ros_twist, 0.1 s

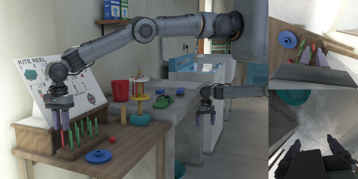R 389 51 599, 0 0 -100, 0 -100 0, 94. L 46 917 824, 0 0 -100, 58 81 0, 26. Base. Camera -897 925 1147, 93 -30 -21, -31 -95 -3

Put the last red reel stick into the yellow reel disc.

right_twist: {linear: {x: 0.000, y: 0.000, z: 0.000}, angular: {x: 0.00, y: 0.00, z: 0.00}}
right_gripper: {position: 0.094}
left_twist: {linear: {x: 0.000, y: 0.000, z: -0.028}, angular: {x: 0.00, y: 0.00, z: 0.00}}
left_gripper: {position: 0.026}
cmd_vel: {linear: {x: 0.000, y: 0.000}, angular: {z: 0.00}}
